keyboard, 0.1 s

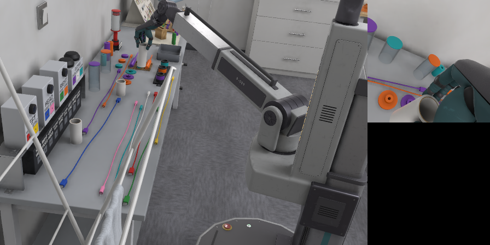R -129 674 1954, 1 100 0, -87 1 49, 36, tips 16 19 122, 21 70 123, 4 70 123, -12 64 120, -28 66 108. Base. Camera 874, 5 48 88, 99 -10 0

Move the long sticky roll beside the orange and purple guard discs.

> f10 w3 x15
